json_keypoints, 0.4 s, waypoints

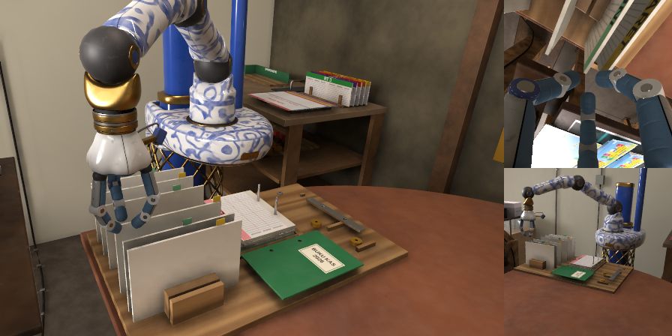R 536 -395 205, 1 0 -100, 100 0 1, 20, tips 0 -18 146, 15 9 146, -16 9 147. Base. Camera 1071 -517 524, -77 51 -39, 53 84 6
{"arm": {"points": [534.4, -395.4, 324.7, 515.6, -395.2, 204.5, 555.8, -395.0, 205.0], "thumb": [0.0, -18.4, 146.4], "index": [15.5, 9.0, 146.5], "middle": [-15.6, 9.0, 146.8]}, "base": [0.0, 0.0, 0.000]}

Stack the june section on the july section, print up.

{"arm": {"points": [537.5, -385.7, 299.6, 518.9, -385.5, 179.3, 559.2, -385.4, 179.8], "thumb": [0.0, -18.5, 146.4], "index": [15.3, 9.5, 146.6], "middle": [-15.5, 9.0, 146.8]}, "base": [-0.1, 0.1, 0.000]}
